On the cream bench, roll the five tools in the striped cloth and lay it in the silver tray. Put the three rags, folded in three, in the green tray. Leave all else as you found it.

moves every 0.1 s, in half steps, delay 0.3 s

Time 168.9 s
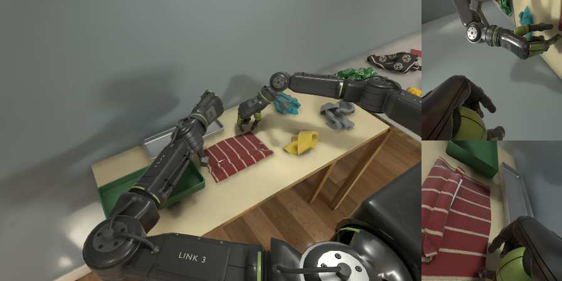C548 R536679426500600500402500482013t515527624i515566625m507544574r490540566l479539559e625619399 L495630407465536586413520456013t515473625i515434625m506457574r490460566l478461560e467607284

L506490502479490466500e502480513
L503520497471484466500
L497562484457476463500
L496580474451472464500
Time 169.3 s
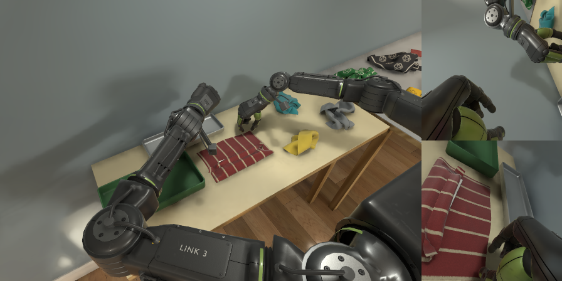C548 R536679426500600500402500482013t515527624i515566625m507544574r490540566l479539559e625619399 L494629408471559575426536443013t515473625i515434625m506457574r490460566l478461560e467602287

L499578468451470468500
L504568466456472474500e506518514
L506556466461476477500e506516514
L508548467464478480500e506512514
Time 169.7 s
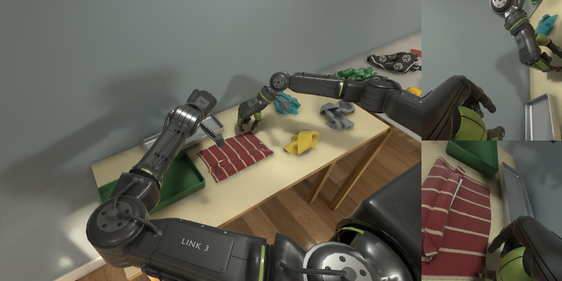C548 R536679426500600500402500482013t515527624i515566625m507544574r490540566l479539559e625619399 L493641405480584550448534422013t515473625i515434625m506457574r490460566l478461560e468602290

L510540469469482484500e506510514
L509530471473484485500e504510508
L507522477478488489500
L505516483485492493500
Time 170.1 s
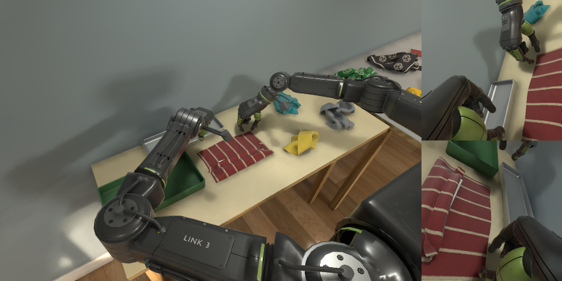C548 R536679426500600500402500482013t515527624i515566625m507544574r490540566l479539559e625619399 L495655396491598519469516406013t515473625i515434625m506457574r490460566l478461560e469605292

L506510487491494495500
L504504493494496498500
L503498497
L503496499500500500500
